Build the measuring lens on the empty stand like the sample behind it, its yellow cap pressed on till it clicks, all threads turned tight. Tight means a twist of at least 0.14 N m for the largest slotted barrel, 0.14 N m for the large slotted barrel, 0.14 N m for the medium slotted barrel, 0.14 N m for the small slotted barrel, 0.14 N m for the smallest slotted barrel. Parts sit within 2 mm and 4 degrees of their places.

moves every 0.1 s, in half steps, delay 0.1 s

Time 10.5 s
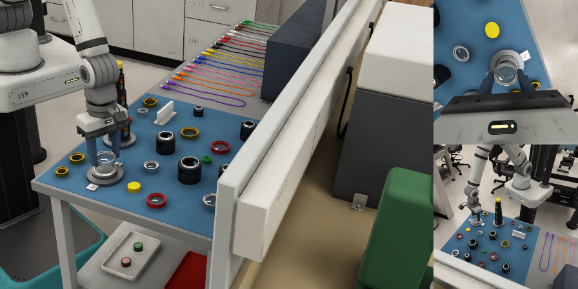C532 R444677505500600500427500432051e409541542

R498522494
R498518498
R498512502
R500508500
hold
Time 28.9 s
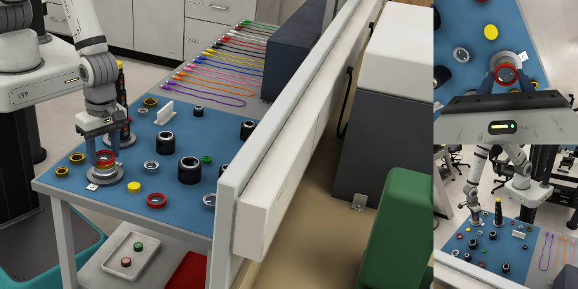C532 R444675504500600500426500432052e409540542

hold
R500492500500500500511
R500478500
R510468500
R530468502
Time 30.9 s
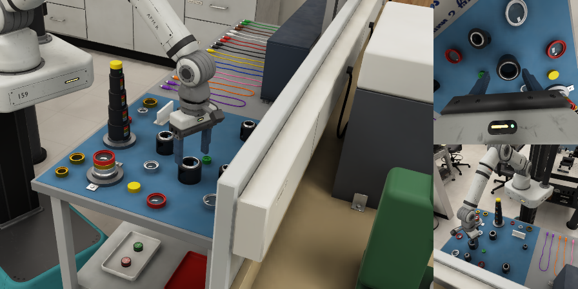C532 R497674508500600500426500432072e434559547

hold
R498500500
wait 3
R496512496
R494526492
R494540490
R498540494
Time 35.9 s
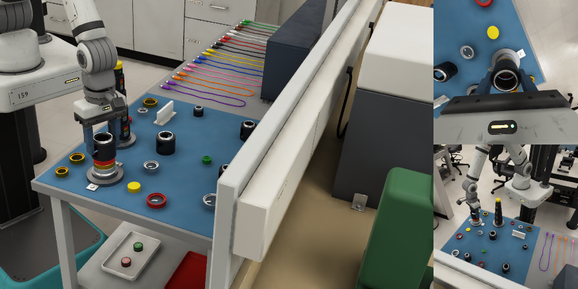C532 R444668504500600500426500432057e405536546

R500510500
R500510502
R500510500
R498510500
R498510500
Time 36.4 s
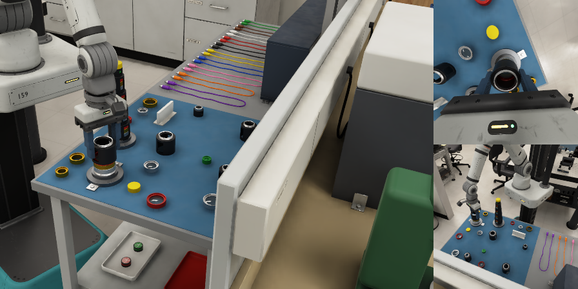C532 R444671504500600500426500432057e406537545

R500510502
R500510500
R500510500
R500510500
R500510500
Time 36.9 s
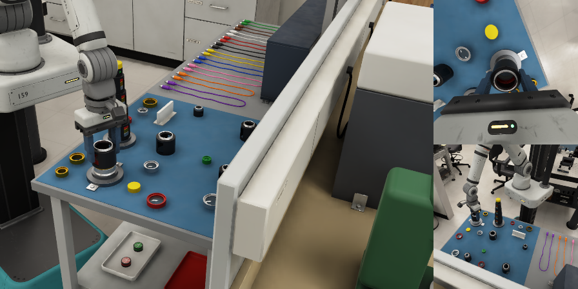C532 R444673504500600500426500432057e408539543

R500512500
R500510500
R500510500
R500510500
R500510500
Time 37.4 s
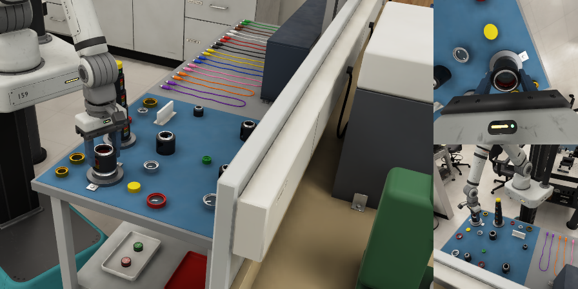C532 R444676504500600500426500432057e409540542

R500510500
R500508502
hold
hold
R500502502500546500500
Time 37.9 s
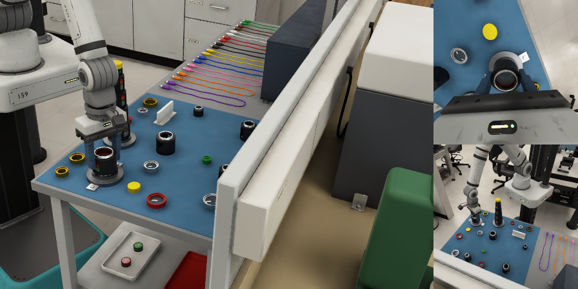C532 R444678504500600500426500432057e410542541

R500502502500592500500
R500502502500618500500
R500502502500618500500
R500502502500620500500
R500502502500620498500
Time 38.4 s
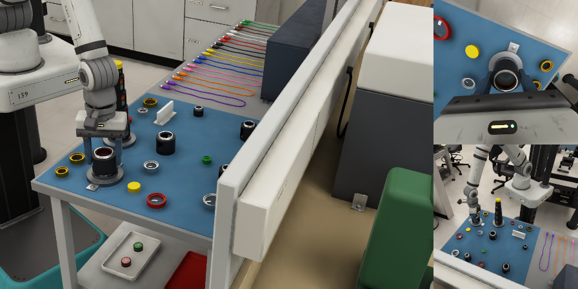C532 R444678504500600500400500505057e410542541

R502502500500620498500
R502502500500620498500
R502502500500620498500
R502502500500620498500
R502502500500620498500
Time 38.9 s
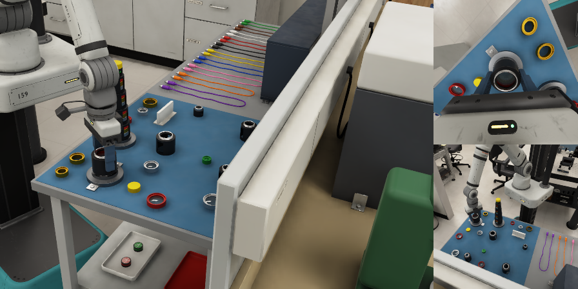C532 R444678504500600500453500588057e410542541

R502502500498620498500
R500502500498620498500
R500502500498614498500
R500502500498582500500
R500502500498544500510
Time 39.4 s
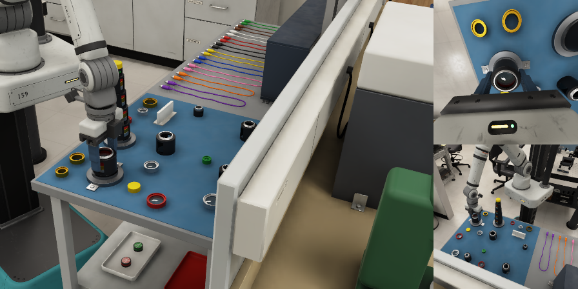C532 R444678504500600500548500588057e410542541

hold
hold
hold
hold
hold
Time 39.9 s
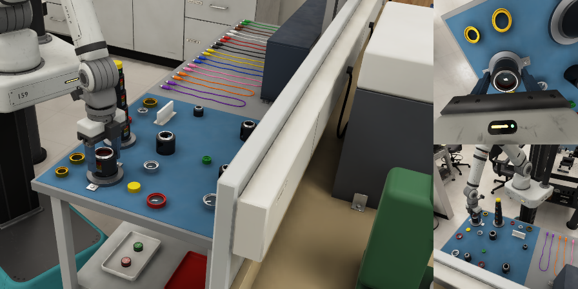C532 R444678504500600500558500582067e410542541

hold
R500500500500458500500
R500500500500414500500
R500500500500390500500
R500498500500388500500
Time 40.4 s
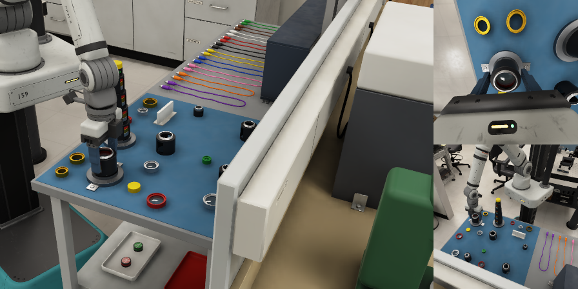C532 R444678504500600500533500594067e410542541

R500498500500388502500
R500500500500386502500
R500500500500386502500
R498500500500388500500
R498498500500388500500
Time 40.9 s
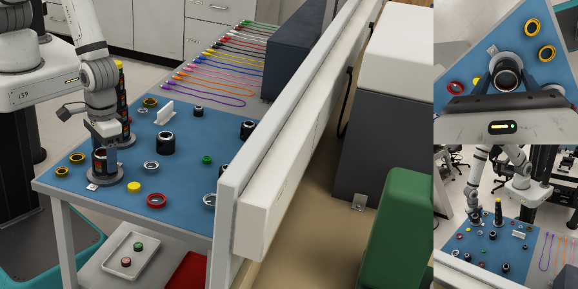C532 R444678504500600500433500574067e410542541

R500500500500388500500
R500500500500386502500
R500500500500388502500
R500500500500388502500
R500500500500388500500
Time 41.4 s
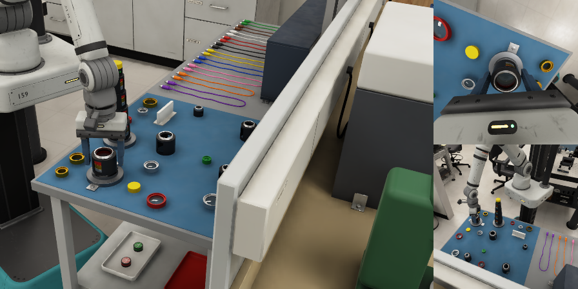C532 R444678504500600500401500487067e410542541

R500500500500386500500
R500498500500386500500
R500498500500388502500
R500500500500388502500
R500500500500388502500
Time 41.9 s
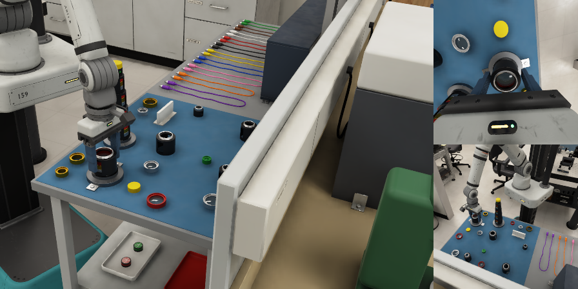C532 R444678504500600500447500415067e410542541

R500500500500388500500
R500500500500388500500
R498500502500386500500
R498500500500386500500
R500498500500388500500
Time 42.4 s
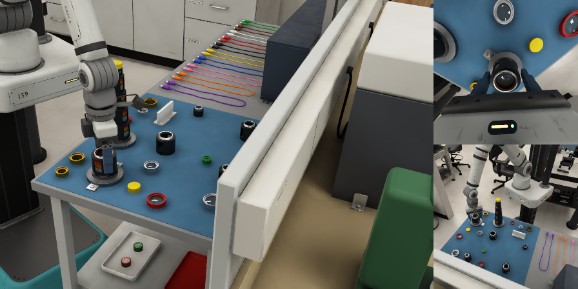C532 R444678504500600500550500413067e410542541

R500500500500388500500
R500500500498388500500
R500500500498388500500
R500498500500386502500
R500500500500386502500
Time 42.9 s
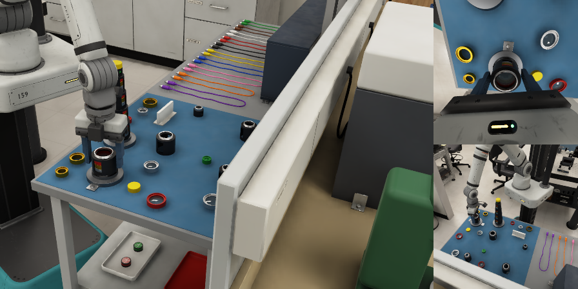C532 R444678504500600500600500492067e410542541

R500500500500394500500
R500500500500432500500
R500498500500472500500
hold
R500500502500500500479
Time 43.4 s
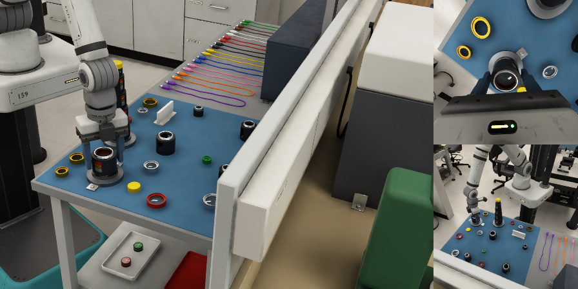C532 R444678504500600500586500550067e410542541

hold
hold
R500500500
hold
hold
R500500500500546500500
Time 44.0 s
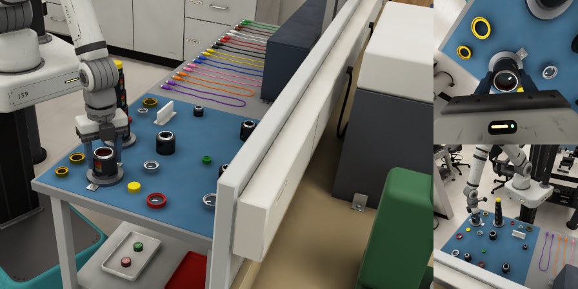C532 R444678504500600500586500550058e410542541

R500500500500592500500
R500500500500618498500
R500500500500618498500
R500500500500620498500
R500500500500620498500
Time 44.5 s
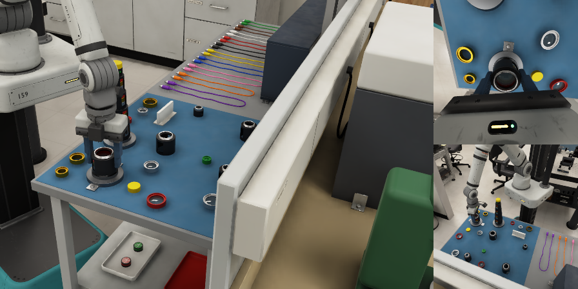C532 R444678504500600500596500472058e410542541

R500500500500620498500
R500500500498620498500
R500500500498620498500
R500500500498620498500
R500500500498618498500
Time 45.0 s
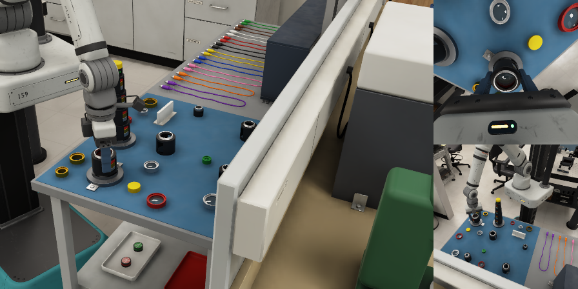C532 R444678504500600501525501403058e410542541

R500500500498618498500
R500500500498620498500
R500500500498620500500
R500500500498620500500
R500500500500620500500
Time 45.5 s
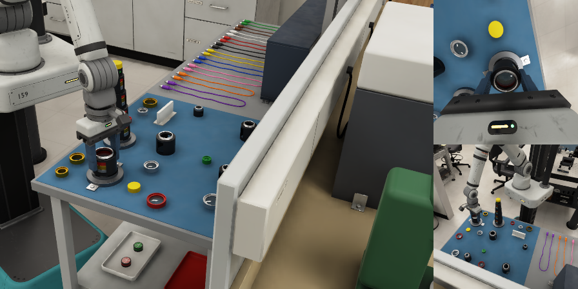C532 R444678504500600500430500429058e410542541

R500500500500620500500
R500500500500620500500
R500500500500620500500
R500500500500620500500
R500500500500620500500
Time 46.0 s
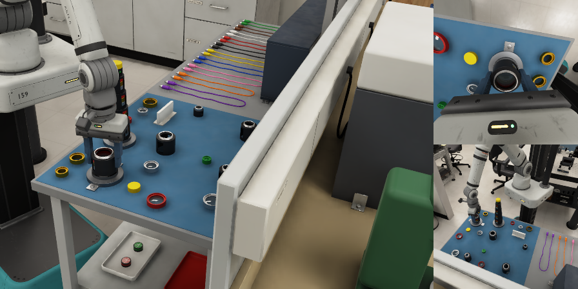C532 R444678504500600500403500525058e410542541

R500500500500618500500
R500500500500618498500
R500500500500620498500
R500500500500620498500
R500500500500620498500
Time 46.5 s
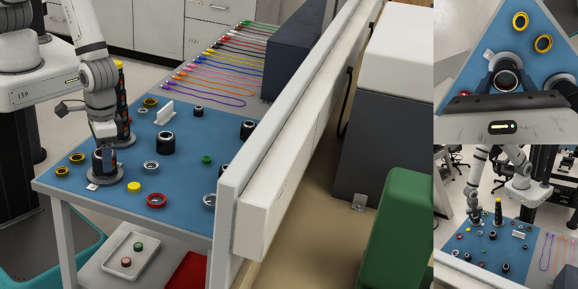C532 R444679504500600500472500596058e410542541

R500500500500620500500
R500500500500614500500
R500500500498580500500
R500500500498542500510
R500500500500514500509
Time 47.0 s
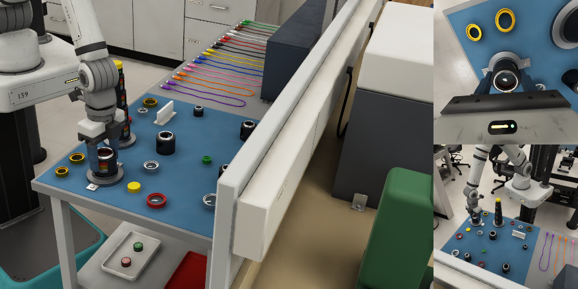C532 R444679504500600500555500584058e410542541

hold
hold
hold
R500498500
hold
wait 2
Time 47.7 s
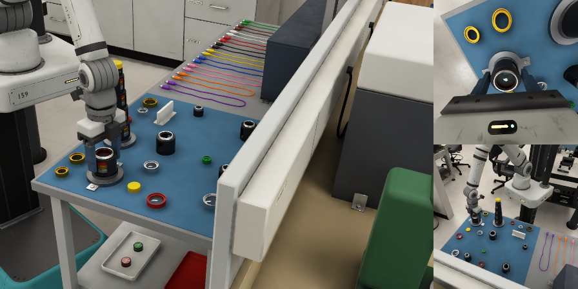C532 R444678504500600500557500582067e410542541

R500500500498454500500
R500500500498408500500
R500500500500382500500
R498500500500380500500
R498500500500378502500
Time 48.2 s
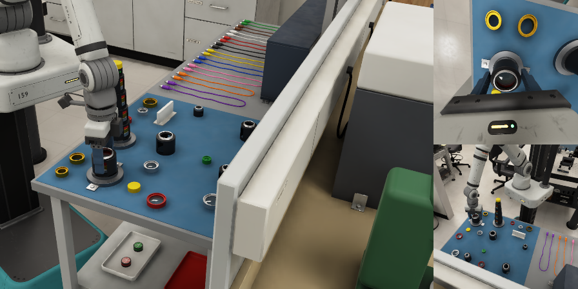C532 R444679504500600500501500600067e410542541

R500498502500378502500
R502498500500380502500
R500500500500380500500
R498500500500380500500
R498500502500380500500
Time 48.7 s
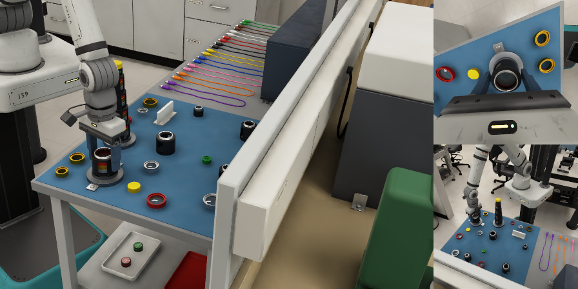C532 R444679504500600500414500550067e410542541

R500500500500380502500
R500500500500380502500
R500500500500380502500
R500500500500380500500
R500500500500378500500
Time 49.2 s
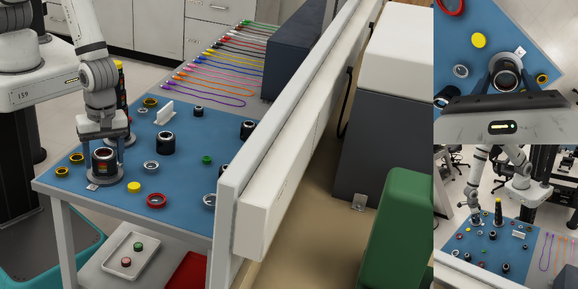C532 R444679504500600500408500461067e410542541

R500500500500378500500
R500498500500380502500
R500498500500380502500
R500500500500380500500
R500500500500380500500
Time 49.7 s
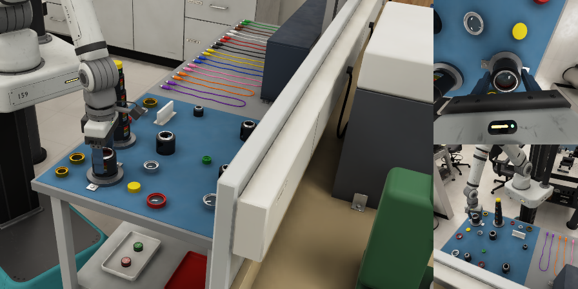C532 R444678504500600500499500400067e410542541

R498500500500380500500
R500498500498378502500
R500500502498380500500
R500500502500380500500
R498500500500380502500
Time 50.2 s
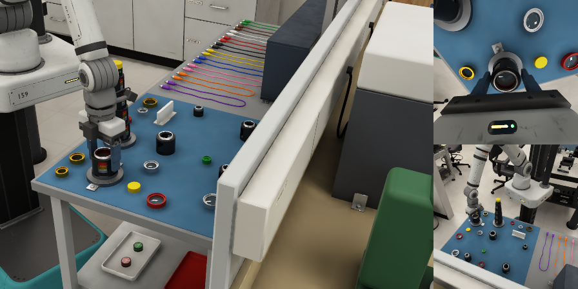C532 R444679504500600500586500448067e410542541

R500500498500380502500
R500500500500380500500
R500500500500386500500
R500498500500426500500
R500498500500468500500
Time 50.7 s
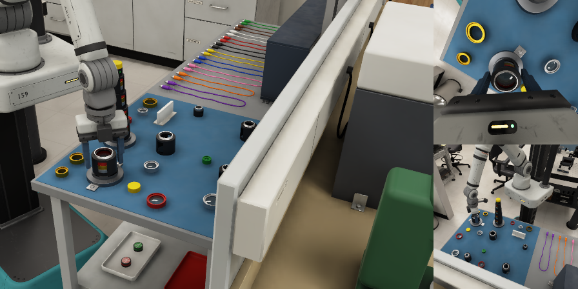C532 R444679504500600500590500545067e410542541

hold
R498500500500500500480
hold
hold
hold
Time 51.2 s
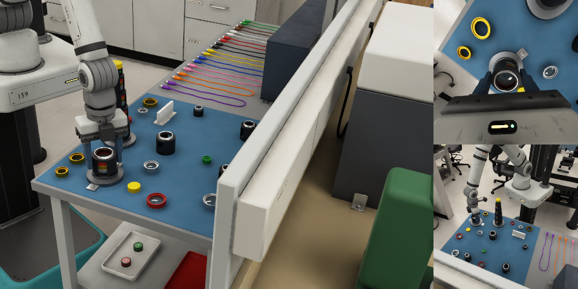C532 R444678504500600500587500550059e410542541

hold
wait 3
R500500500500546500500
R500500500500592500500
R500500500500618498500
R500500500500618498500
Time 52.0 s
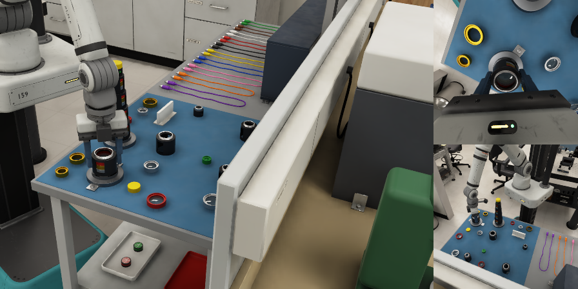C532 R444679504500600500598500522058e410542541

R500500500500620498500
R500500500500620498500
R500500500500620498500
R500500500500620498500
R500500500498620498500
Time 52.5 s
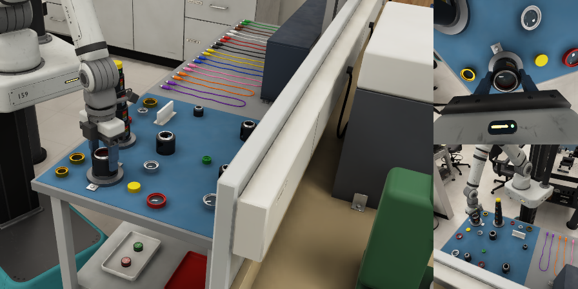C532 R444679504499600500569501428058e410542541

R500500500498620498500
R500500500498618498500
R500500500498618498500
R500500500498620498500
R500500500498620500500
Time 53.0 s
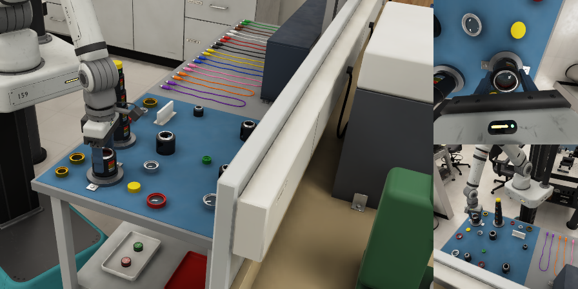C532 R444679504500600501474501404058e410542541

R500500500500620500500
R500500500500620500500
R500500500500620500500
R500500500500620500500
R500500500500618500500
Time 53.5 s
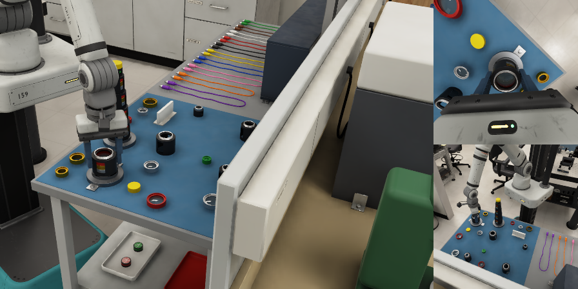C532 R444679504500600500403500474058e410542541

R500500500500618500500
R500500500500620500500
R500500500500620498500
R500500500500620498500
R500500500500620498500
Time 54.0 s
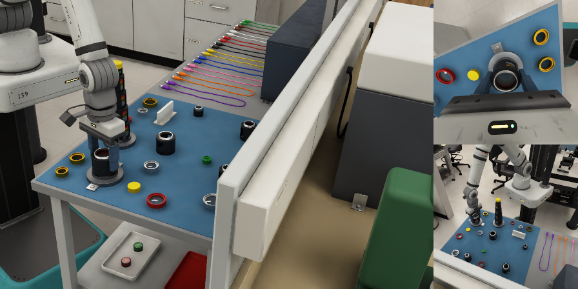C532 R444679504500600500428500570058e410542541

R500500500500620498500
R500500500500620498500
R500500500498620500500
R500500500500612500500
R500500500500580500500
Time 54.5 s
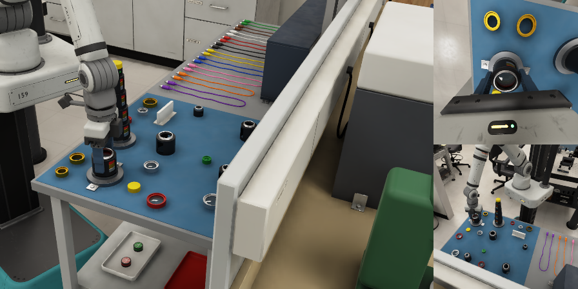C532 R444679504500600500523500597058e410542541

R500500500498542500510
R500500500500514500509
hold
R500500500500500500500
hold
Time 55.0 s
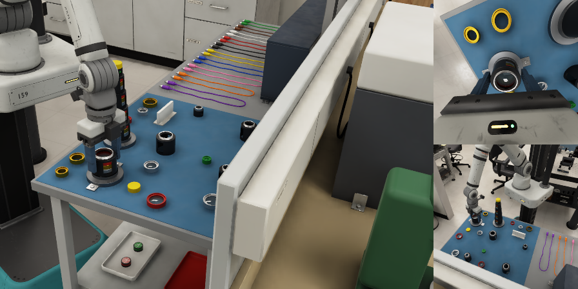C532 R444679504500600500558500582067e410542541

hold
hold
R500498500500454500500
R500498500500406500500
R500500500500380500500
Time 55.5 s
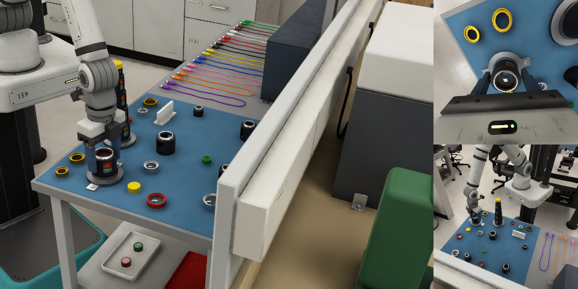C532 R444679504500600500550500587067e410542541

R498500500500380500500
R498500500500380500500
R500498500500380500500
R500500500500380500500
R500500500498380502500
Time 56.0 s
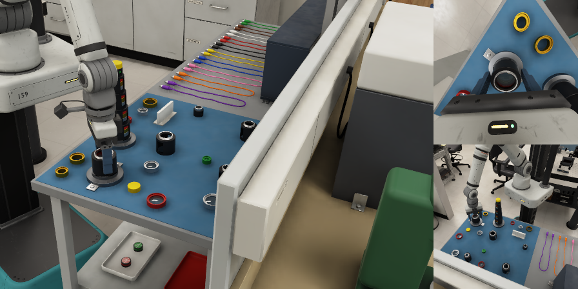C532 R444679504500600500460500592067e410542541

R498500500498378502500
R500500500500378500500
R500500500500380500500
R500500500500380500500
R500498500500380502500
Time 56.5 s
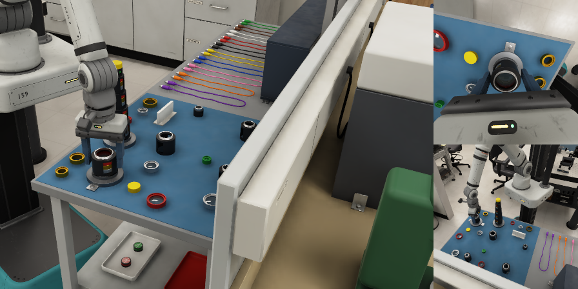C532 R444679504500600500400500501067e410542541

R500498500500380502500
R500500500500378502500
R500500502500378500500
R500500500500380500500
R500500500500380500500
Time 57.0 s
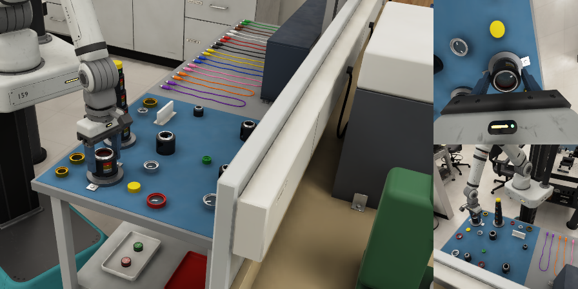C532 R444679504500600500449500414067e410542541

R500500500500380502500
R500500500500380502500
R500500500500380500500
R498500500500378500500
R498498500500378500500
